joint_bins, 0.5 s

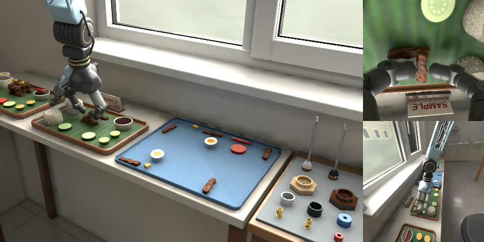R joints 10 50 12 109 -13 12 -74, 725 28 833, 17 10 -98, 10 99 12, 17, tips 0 -23 158, 30 121 160, 0 18 161, -30 121 161. Torso joints 585. Camera -68 -688 1336, 80 39 -45, 45 -89 2

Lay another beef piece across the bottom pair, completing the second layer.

160 120 139 127 124 137 96 45 128 128 128 128 129 127 128 129 128 128 128 128 128
